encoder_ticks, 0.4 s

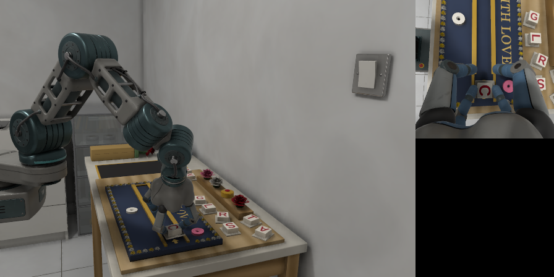R joints 38 14 37 102 -40 55 21, 492 -252 74, 8 49 -87, 76 -60 -26, 52, tips 0 -35 157, 36 0 157, 0 36 158, -35 0 157. Torso joints 562. Camera 271 -1071 484, 35 91 -22, 93 -36 3
2475,2212,2470,3205,1594,2678,2281,52,0,-35,157,36,0,157,0,36,158,-35,0,157,562

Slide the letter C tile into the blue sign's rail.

2475,2210,2470,3209,1600,2674,2273,37,0,-36,157,35,0,158,0,30,156,-29,0,155,562
